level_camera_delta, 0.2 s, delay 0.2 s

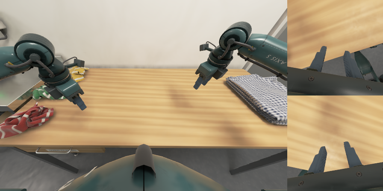R 262 276 370, -1 98 21, 88 -9 47, 40. L -255 292 264, 0 100 8, 82 5 -56, 40. Base. Head 0 43. Camera 1278, 0 68 73, 100 0 0

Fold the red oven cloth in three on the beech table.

R500500500 L500500500 B500567500
